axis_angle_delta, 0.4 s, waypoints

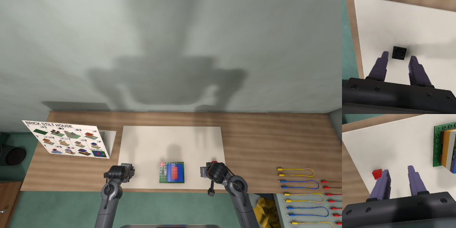R 199 -200 930, 0 0 -100, 1 100 0, 39. L 195 254 855, 0 0 -100, 100 -6 1, 45. Base. Head 0 68. Camera 217 0 1766, 37 0 -93, 0 -100 0

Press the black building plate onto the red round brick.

right position: 0.0 0.0 0.0
left position: 0.0 -0.1 -3.1
base: 0.0 0.0 0.0
head: 0.1 0.0
